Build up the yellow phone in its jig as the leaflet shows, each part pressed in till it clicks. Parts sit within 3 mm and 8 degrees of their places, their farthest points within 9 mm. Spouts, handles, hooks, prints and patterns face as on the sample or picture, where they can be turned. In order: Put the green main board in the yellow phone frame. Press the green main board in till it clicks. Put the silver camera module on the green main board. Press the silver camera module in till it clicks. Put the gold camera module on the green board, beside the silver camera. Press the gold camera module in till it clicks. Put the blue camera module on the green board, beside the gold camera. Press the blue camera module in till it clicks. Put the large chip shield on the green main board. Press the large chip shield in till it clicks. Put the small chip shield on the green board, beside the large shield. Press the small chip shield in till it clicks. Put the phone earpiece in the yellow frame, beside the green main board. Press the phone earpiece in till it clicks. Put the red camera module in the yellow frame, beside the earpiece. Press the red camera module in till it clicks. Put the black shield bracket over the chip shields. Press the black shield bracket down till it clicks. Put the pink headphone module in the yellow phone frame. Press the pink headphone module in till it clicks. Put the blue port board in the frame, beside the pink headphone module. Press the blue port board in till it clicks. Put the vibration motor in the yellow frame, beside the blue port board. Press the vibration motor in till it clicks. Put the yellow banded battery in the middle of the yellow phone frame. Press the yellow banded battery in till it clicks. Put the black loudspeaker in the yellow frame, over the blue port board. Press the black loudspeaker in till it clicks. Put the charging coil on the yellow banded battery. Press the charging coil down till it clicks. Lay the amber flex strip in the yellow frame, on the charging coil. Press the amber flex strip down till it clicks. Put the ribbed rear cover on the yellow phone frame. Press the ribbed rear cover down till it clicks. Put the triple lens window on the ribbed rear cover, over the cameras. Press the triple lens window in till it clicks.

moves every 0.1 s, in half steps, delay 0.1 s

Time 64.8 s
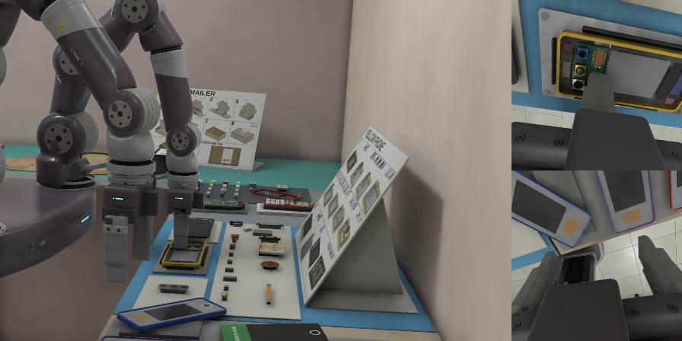C511 R457587491500600500482500402094e409481506 L464612601500600500499500400000e440490602

L500520500
hold
hold
L500512500
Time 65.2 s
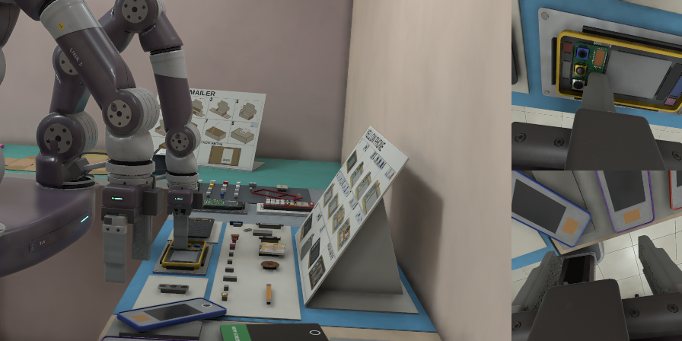C511 R457587491501600500482500402094e409481506 L464612601500600500499500400000e441490602

L500504500
L500492500
L501482503500500500530
L505474509
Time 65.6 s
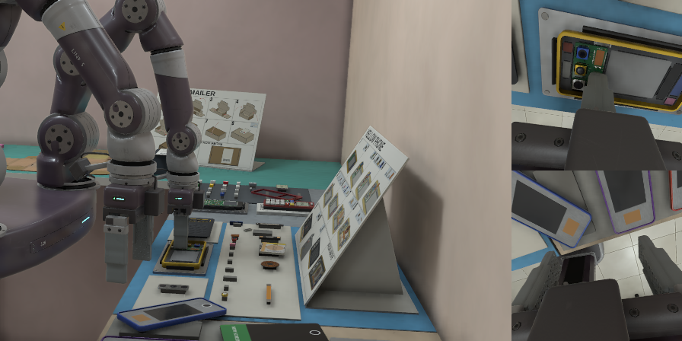C511 R457587491500600500482500402094e409482506 L464612601500600500499500400000e440490602

L514472519
L530476533
L543480548
L557484557
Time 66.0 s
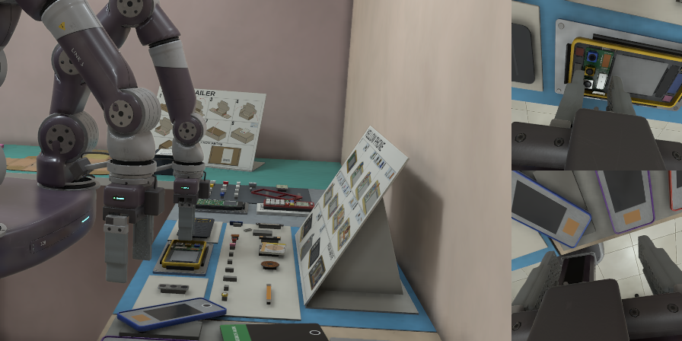C511 R457587491500600500482500402094e409481506 L468607605500600500499500400030e437487605

L563488564
L563496568
L561502568
L555508561
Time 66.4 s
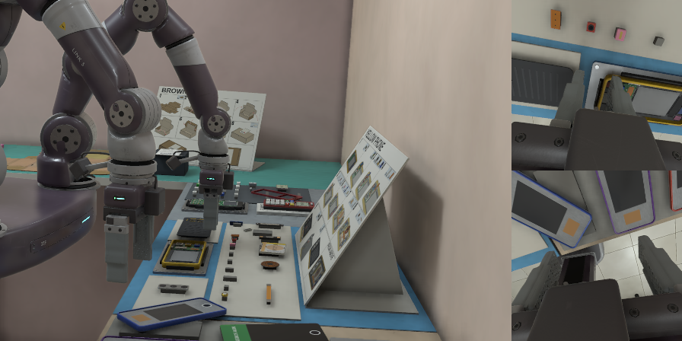C511 R457587491500600500482500402094e409481506 L480604618499600500499500400030e442489612

L546514551
L533520535
L520520521
L509512510
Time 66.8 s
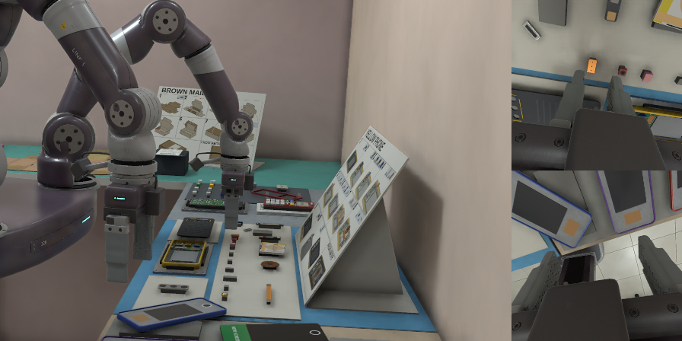C511 R457587491500600500482500402094e409481506 L491607628499600500499500400030e450495617

hold
hold
hold
hold
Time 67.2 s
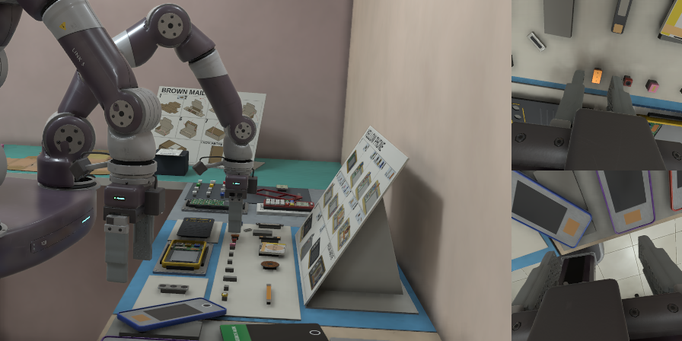C511 R457587491500600500482500402094e409481506 L492609630500600500499500400030e451496618

L497506501500500500487
L497514501
L498516499
L498512499
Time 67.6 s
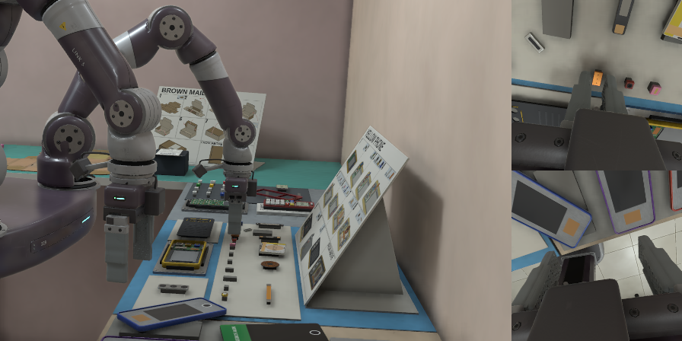C511 R457587491500600500482500402094e409481506 L492611630499600500499500400017e452497619

L498508499
hold
hold
L498498499500500500492
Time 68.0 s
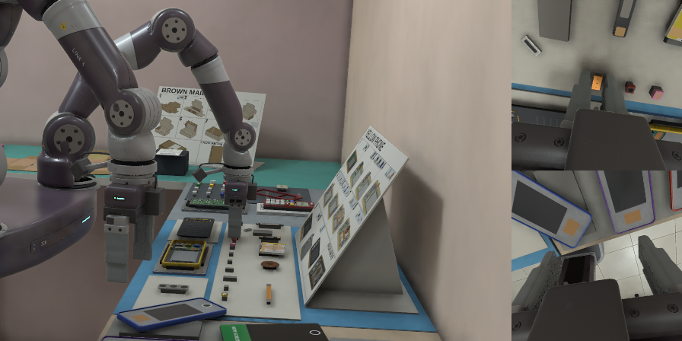C511 R457587491500600500482500402094e409481506 L492613630499600500499500400017e453499619

hold
hold
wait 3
L498494499
L498488499
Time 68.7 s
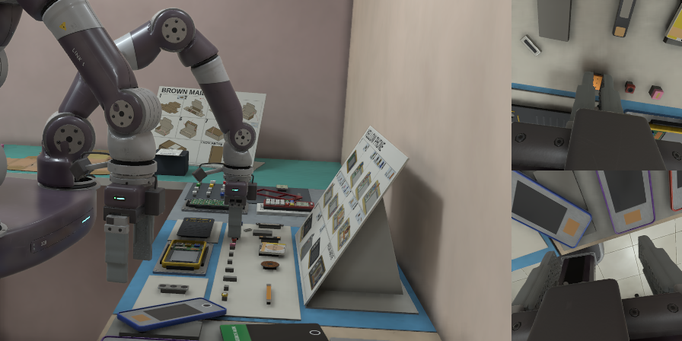C511 R457587491500600500482500402094e409481506 L492613630499600500499500400010e453499619

L497484501
L496484499
L493480491
L486478481503500499500
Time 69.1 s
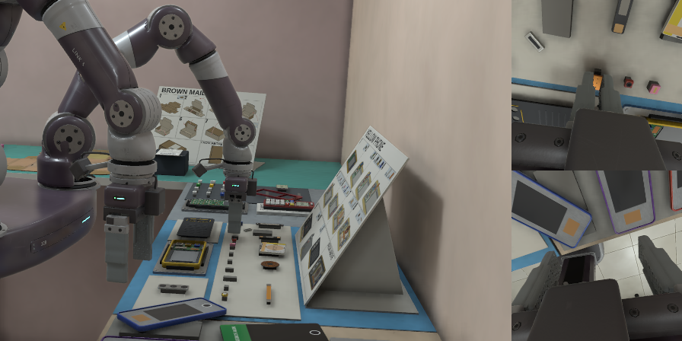C511 R457587491500600500482500402094e409481506 L492610629499600500499500400010e452497618

L474478468
L463480453504500500500
L457484442506500500500
L452488436506500500500
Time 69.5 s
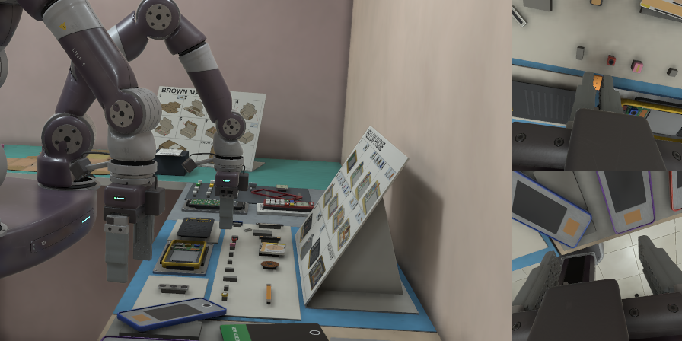C511 R457587491500600500482500402094e409481506 L486606622500600503499503400010e447492614

L451494435506500500500
L451500435506500500500
L455506441504500501500
L460512449504500501500
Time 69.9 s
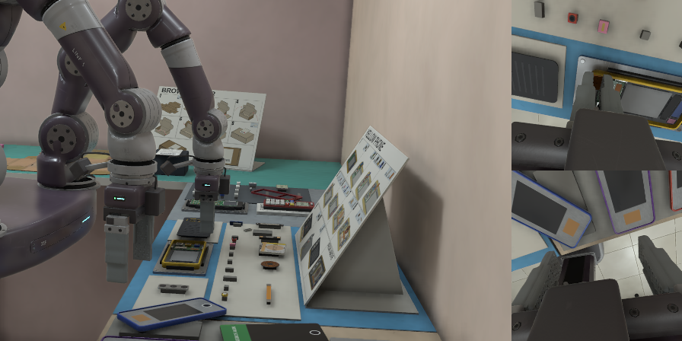C511 R457587491500600500482500402094e409481506 L476605608500600509499509400010e440489605

L473516465
L481518477
L491512490500500500500
hold
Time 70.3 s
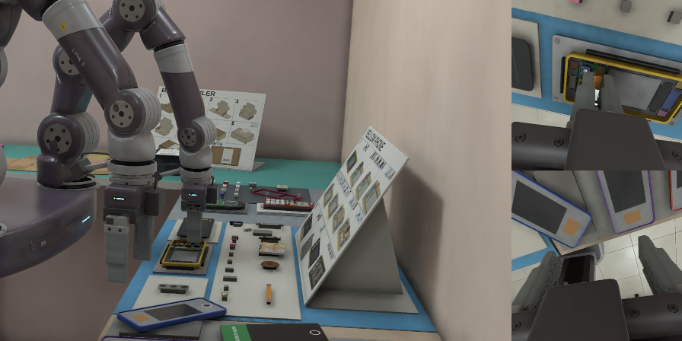C511 R457587491500600500482500402094e409481506 L471609601500599511499511401010e440489600

hold
hold
L497506501
L498514499
L498514499
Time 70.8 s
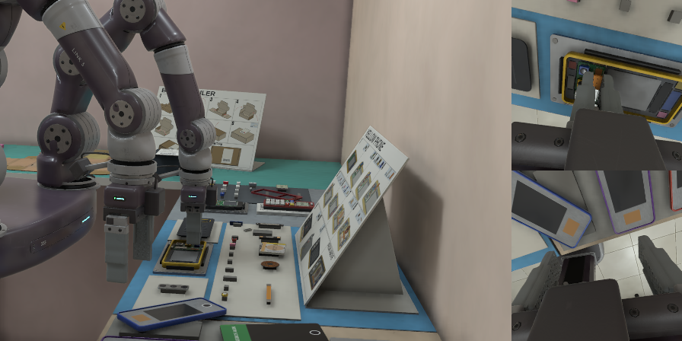C511 R457587491500600500482500402094e409481506 L471609601500599511499511401010e440490600

L500510500
hold
L497502501500500500504
hold
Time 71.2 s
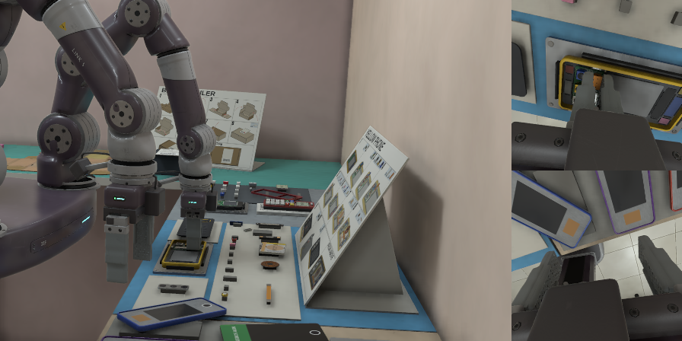C511 R457587491500600500482500402094e409481506 L471612601500599511499511401010e442492599

hold
hold
L497496501
L497492501
L498492499496500500500
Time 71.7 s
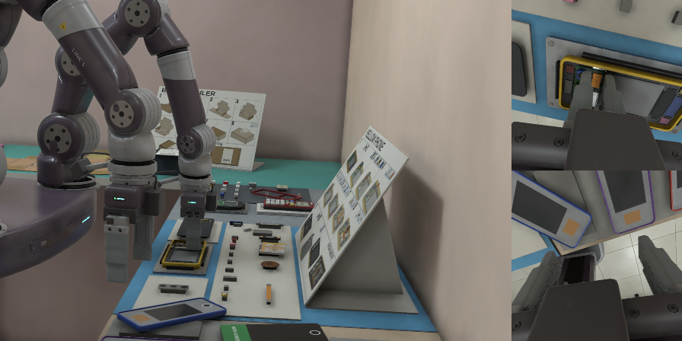C511 R457587491500600500482500402094e409481506 L471612601500599511499511401014e442492599

L498494499491500501486
L498496499485500500500
L498498499485500500500
L498502499489500500500
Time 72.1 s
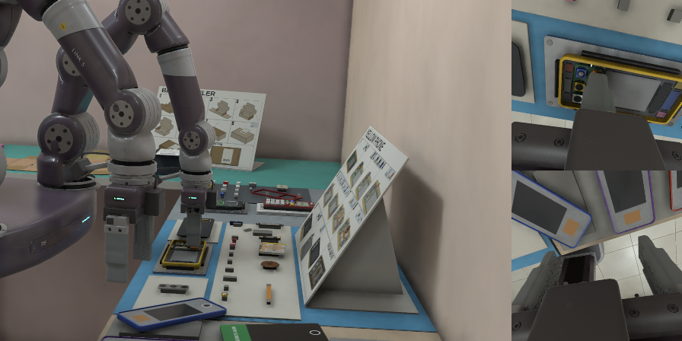C511 R457587491500600500482500402094e409481506 L471611601499600503499503400000e442491601

L498506499
L498508499
L498508499
L500508500
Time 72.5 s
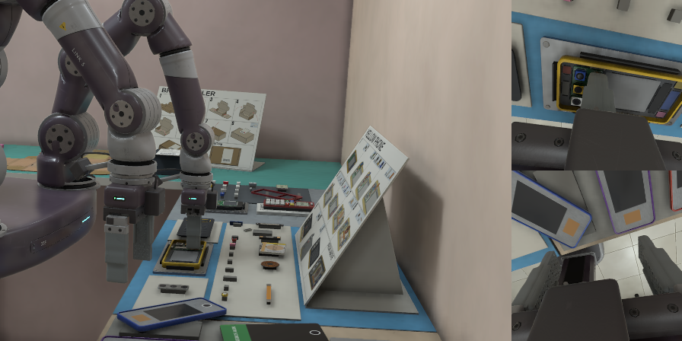C511 R457587491500600500482500402094e409481506 L471612601499600500499500400000e443491603

L497512501
hold
L499510502500500500500
hold
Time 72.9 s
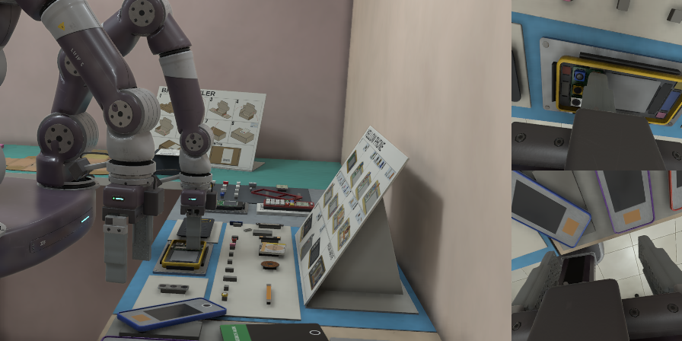C511 R457587491500600500482500402094e409481506 L471612601500600500499500400000e443491603

hold
L499504502
L499498502
L499490502
L499480502500502500530
L504474510500512500500
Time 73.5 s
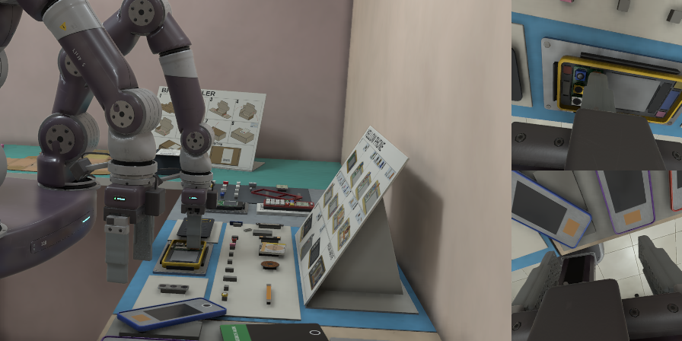C511 R457587491500600500482500402094e409481506 L471611601499600500499500400000e443491603

L511474526500522500500
L523476546500530500500
L535478564500534500500
L544482578501536498500
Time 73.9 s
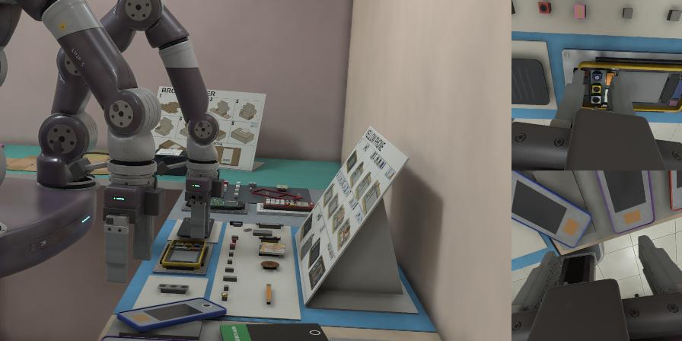C511 R457587491500600500482500402094e409481506 L475606608499600499481499402030e440489606

L547486588503536499500
L549490593503536499500
L549496593502536501500
L551502594503536499500
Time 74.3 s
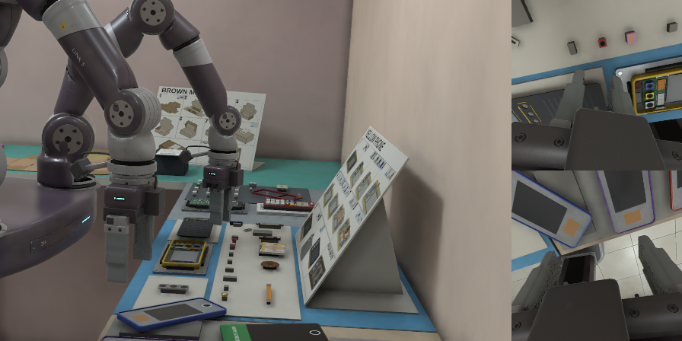C511 R457587491500600500482500402094e409481506 L485603626500600499456499410030e443490615

L548508590503536499500
L543512582501536498500
L535516568501534498500
L526520549503530499500
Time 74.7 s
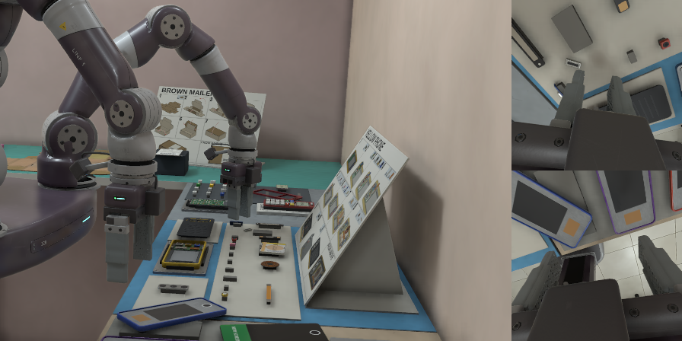C511 R457587491500600500482500402094e409481506 L495606644499600499434499424030e450497625

L516522530503524499500
L507514514
hold
hold
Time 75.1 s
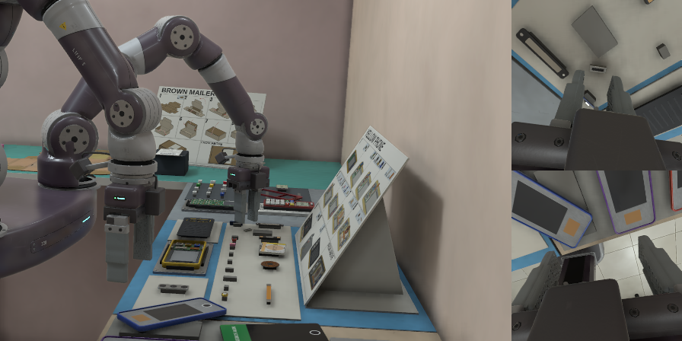C511 R457587491500600500482500402094e409481506 L498609650499600500425499434030e454502629

hold
hold
L498500499500502500500
L499498497
hold
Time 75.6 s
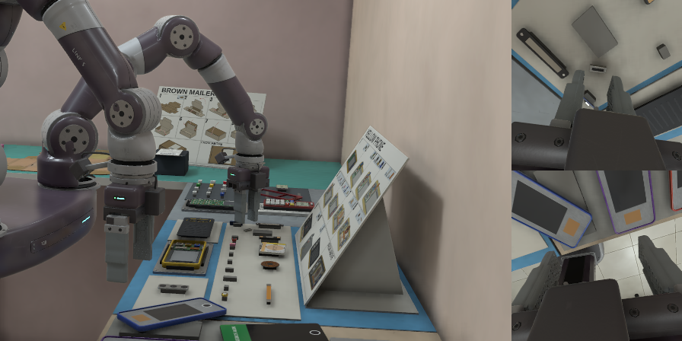C511 R457587491500600500482500402094e409481506 L498609650500600500424500434030e454502629

hold
hold
L498510499500496500497
L496522499500492500500
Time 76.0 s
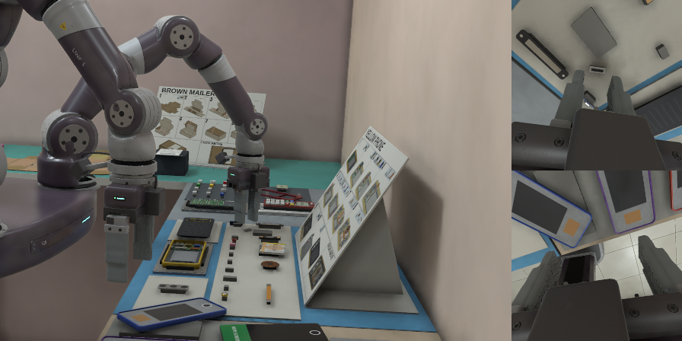C511 R457587491500600500482500402094e409481506 L498609650500600500424500434030e454502629

L498524499
L498518499
L498508499
hold
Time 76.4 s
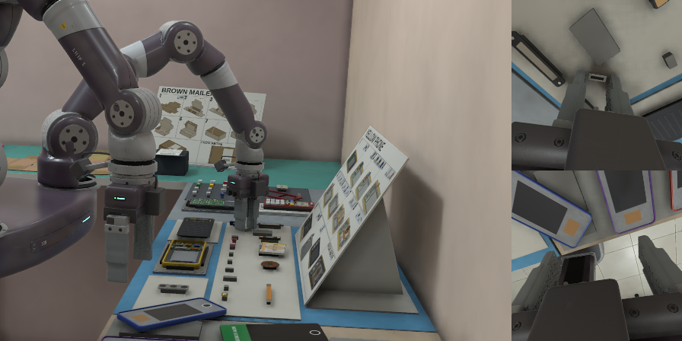C511 R457587491500600500482500402094e409481506 L498614650499600500427499432027e456504630

hold
L498498499501500498491
hold
hold
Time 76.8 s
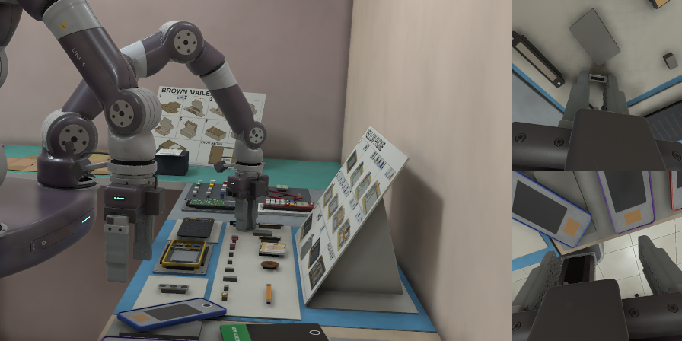C511 R457587491500600500482500402094e409481506 L498614650500600500427500432020e456505630

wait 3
L498490499
L498484499
L498476499
L497474497502502501500
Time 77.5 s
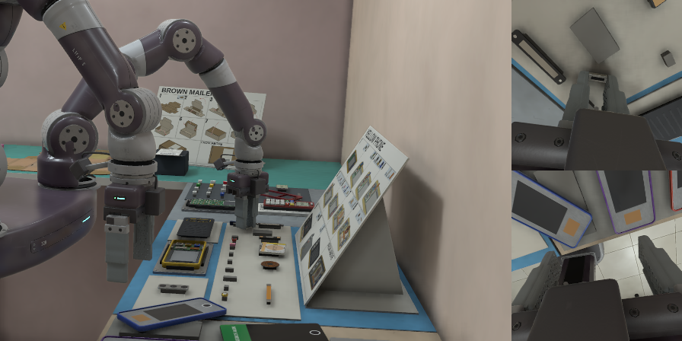C511 R457587491500600500482500402094e409481506 L498612650500600500427500432020e456504630

L491472490504510501500
L482472480508520501500
L467472463513528501500
L456474448513532501500
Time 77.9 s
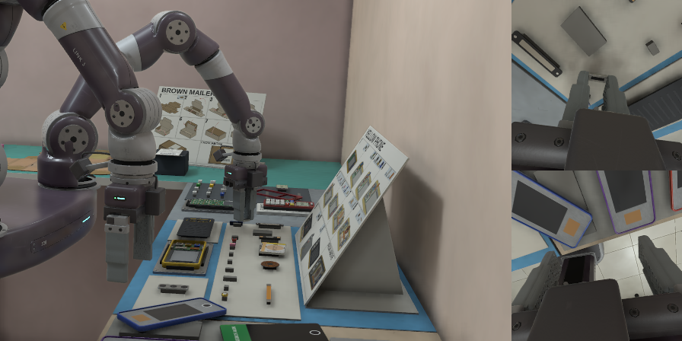C511 R457587491500600500482500402094e409481506 L496607647500600504420502440020e453499627

L447478438512532503500
L441482431513532505500
L438488428513532505500
L437494427513532505500
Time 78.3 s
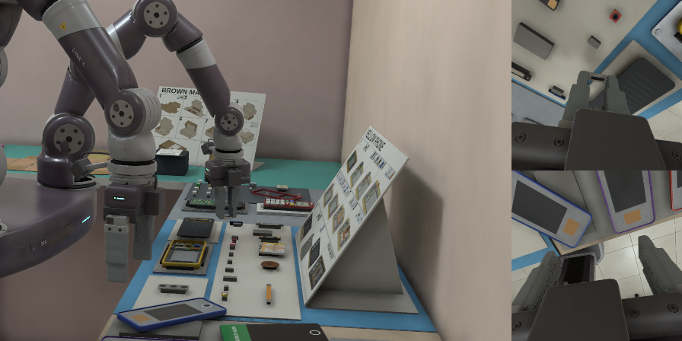C511 R457587491500600500482500402094e409481506 L485603633500599515408506461020e445492616

L436500429512532507500
L439506431512532507500
L445512437512530509500
L452516447512530509500
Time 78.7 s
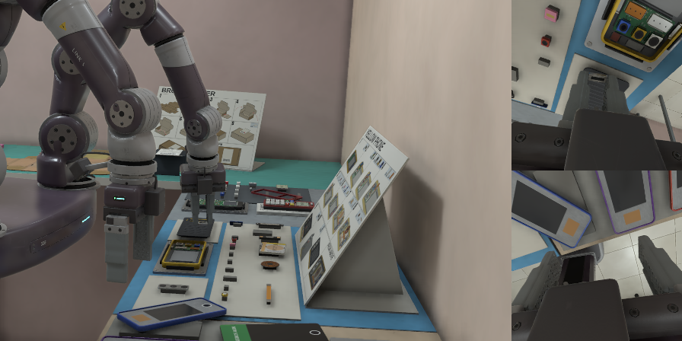C511 R457587491500600500482500402094e409481506 L473603619501597524401505484020e437488606

Re500502500 L465522462510526508500e511508468
L479522477508520507500
L489514489
L494504498
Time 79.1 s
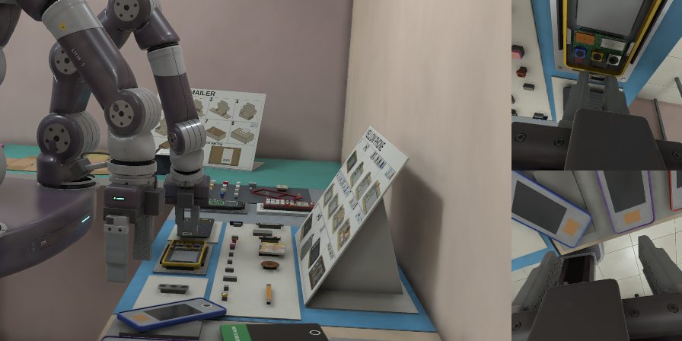C511 R457587491500600500482500402094e409482506 L467607611500595532400500501020e438489599

hold
hold
hold
hold
L499508502
